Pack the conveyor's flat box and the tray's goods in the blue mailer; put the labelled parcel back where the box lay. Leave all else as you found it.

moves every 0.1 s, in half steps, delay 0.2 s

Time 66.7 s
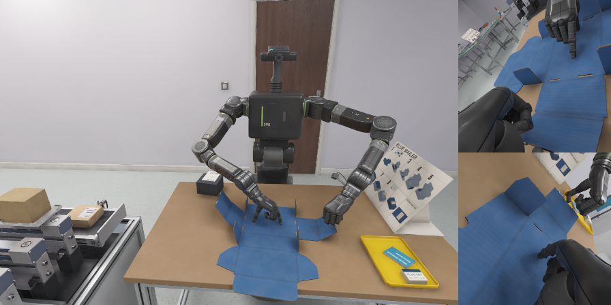C522 R537679484498599485598499480074t515485622i515606623m506544574r490540566l478539560e462618549 L597669465493600495589509545011t513485607i520462569m506456574r490459566l479461560e670587525

Ri503494502 L549524488
Ri503492503 L547556489
Rt501509503i502491503 L523568495
Ri503490503 L499562498e481534493
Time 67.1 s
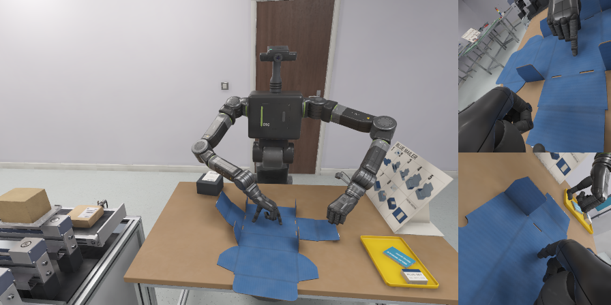C522 R537679484498599485598499480074t515486622i515606623m506544574r490540566l478539560e463618549 L604673463492600496589509545009t516483607i520462569m506456574r490459566l479461560e672591527

Rt501510503 L475536502e480516487
Rt501511503i502489503 L459512507e482500483
Ri502489503 L462484508500502500500e491484487
Rt501512503i502488503 L473462506500506500500e498476489
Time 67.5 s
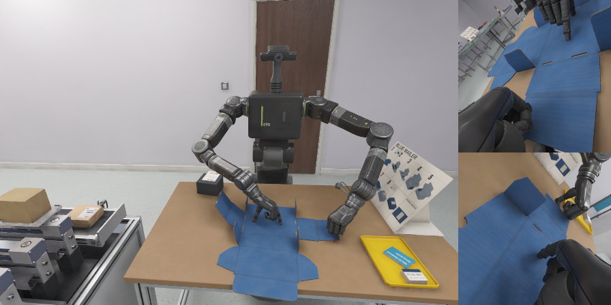C522 R537679483498599485598498480074t515485622i515605624m506544574r490540566l478539560e463618549 L601682464492600496589509545009t516483607i520462569m506456574r490459566l479461560e668595525

Rt501513504i502487504 L477444505500506500500
Rt501514504 L469434508500508500500
L459428510500508500500
Rt501515504 L450424511502508499500
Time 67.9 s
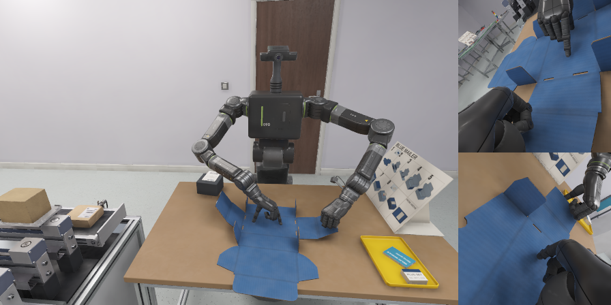C522 R537679484498599485598498480073t515485622i515603625m506544574r490540566l478539560e463618549 L595671465492600496591509540009t516483607i520462569m506456574r490459566l479461560e669589524

R492524505i503489502 L441430512502510499500e485460481
Rt501516504i502490502 L433438514500510500500e478458476
L424444515500508500500
Rt501516504i502489503 L420452516502508499500
